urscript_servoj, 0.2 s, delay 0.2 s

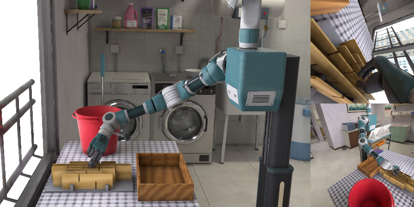R joints 45 38 -52 42 116 -53 -127, 648 -281 818, 49 4 -87, 4 100 6, 10, tips 15 34 125, 21 60 126, 4 59 125, -10 38 59, -21 37 55. Torso joints 804. Base. Camera 567 1438 1502, -11 -97 -23, -99 11 2
servoj([0.7790, 0.6605, -0.9126, 0.7338, 2.0201, -0.9227, -2.2252])
rq_move(229)
set_thumb([0.015, 0.034, 0.125])
set_index([0.021, 0.060, 0.126])
set_middle([0.004, 0.059, 0.125])
set_ring([-0.010, 0.038, 0.059])
set_little([-0.021, 0.037, 0.055])
set_torso([0.804])
set_base([0.000, 0.000, 0.0000])

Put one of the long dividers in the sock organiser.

servoj([0.7731, 0.6265, -0.8968, 0.6707, 2.0245, -0.9271, -2.2786])
set_middle([0.004, 0.059, 0.126])
set_little([-0.020, 0.038, 0.055])
set_base([0.000, 0.000, 0.0002])
